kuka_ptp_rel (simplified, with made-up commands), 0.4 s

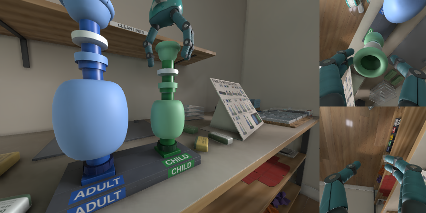R joints 113 101 -79 121 104 -85 -11, 432 -336 126, 0 0 -100, 55 84 0, 56, tips 0 -37 146, 12 36 147, -12 36 147. L joints 142 60 -80 97 -60 96 145, 470 83 283, -2 -6 -100, 26 96 -6, 85, tips 0 51 146, 12 -50 147, -12 -50 147. Torso joints 360. Base. Camera 181 24 184, 96 26 -11, 26 -97 0

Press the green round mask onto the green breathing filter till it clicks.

R: PTP_REL {A1 -0.02, A2 -0.13, A3 -0.03, A4 -0.15, A5 -0.02, A6 -0.01, A7 -0.04}
R: GRIP(56.4)
L: PTP_REL {A1 4.92, A2 -4.66, A3 1.69, A4 -13.43, A5 1.95, A6 8.44, A7 -4.46}
L: GRIP(101.3)
L: SET_thumb({thumb_x 0.0, thumb_y 2.1, thumb_z 0.0})
L: SET_index({index_x 0.0, index_y -2.0, index_z 0.0})
L: SET_middle({middle_x 0.0, middle_y -2.0, middle_z 0.0})
